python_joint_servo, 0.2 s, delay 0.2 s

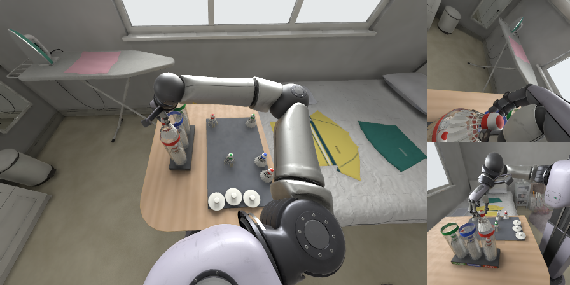R joints 98 36 95 109 70 73 -126, 502 20 344, 0 0 -100, 92 39 0, 22, tips 13 19 105, 20 53 105, 5 54 105, -9 34 54. Torso joints 835. Base. Head -21 57. Camera 116 -26 734, 50 -19 -84, -36 -93 0
arm.servo_j([1.704, 0.630, 1.653, 1.910, 1.219, 1.279, -2.205])
arm.gripper.move(0.022)
arm.move_thumb(0.013, 0.019, 0.105)
arm.move_index(0.020, 0.053, 0.105)
arm.move_middle(0.005, 0.054, 0.105)
arm.move_ring(-0.009, 0.034, 0.054)
torso.move(0.835)
base.move(0.000, 0.000, 0.000)
head.move(-0.363, 1.003)

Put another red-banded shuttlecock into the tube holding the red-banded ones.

arm.servo_j([1.688, 0.632, 1.637, 1.912, 1.196, 1.260, -2.197])
arm.gripper.move(0.018)
arm.move_thumb(0.013, 0.021, 0.104)
arm.move_index(0.020, 0.052, 0.105)
arm.move_middle(0.005, 0.053, 0.105)
